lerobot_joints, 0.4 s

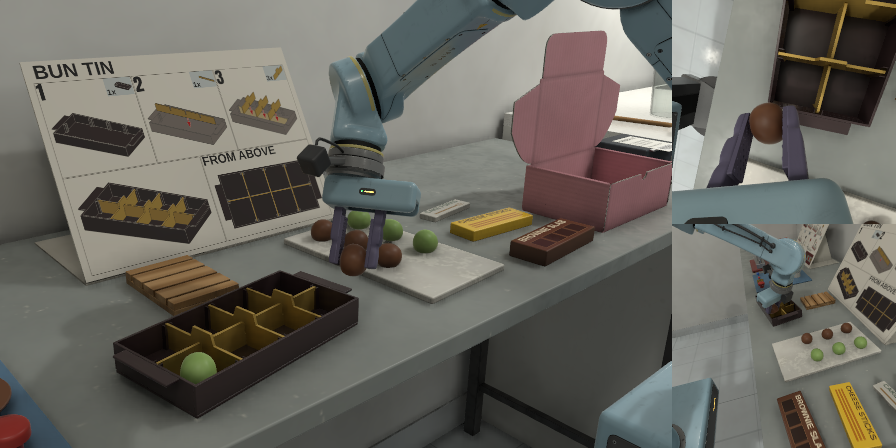R joints -66 42 -51 103 38 87 20, 442 341 80, -25 39 -88, 85 52 0, 29. Torso joints 465. Camera -94 827 369, 71 -63 -33, -66 -75 2
{"j1.pos": -65.6, "j2.pos": 42.1, "j3.pos": -51.1, "j4.pos": 102.6, "j5.pos": 37.9, "j6.pos": 86.8, "j7.pos": 20.2, "grip.pos": 41, "t1.pos": 465.3}

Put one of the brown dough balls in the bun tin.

{"j1.pos": -74.2, "j2.pos": 47.7, "j3.pos": -52.8, "j4.pos": 88.7, "j5.pos": 28.4, "j6.pos": 85.5, "j7.pos": 29.8, "grip.pos": 40, "t1.pos": 465.0}
